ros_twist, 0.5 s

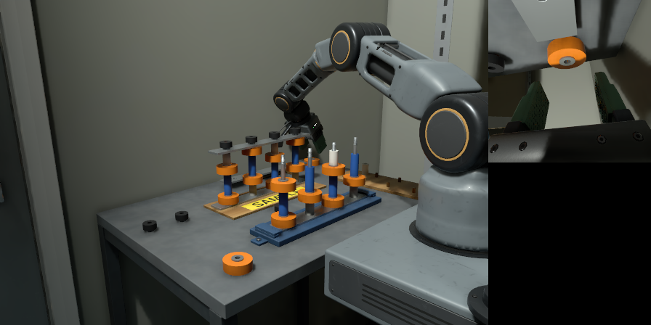R 628 -301 924, 0 -54 -84, 100 0 0, 60. Base. Camera -170 634 1182, 75 -62 -25, -64 -77 -3

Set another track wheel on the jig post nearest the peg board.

twist: {linear: {x: 0.002, y: 0.003, z: -0.075}, angular: {x: 0.00, y: 0.00, z: 0.00}}
gripper: {position: 0.060}
cmd_vel: {linear: {x: 0.000, y: 0.000}, angular: {z: 0.000}}
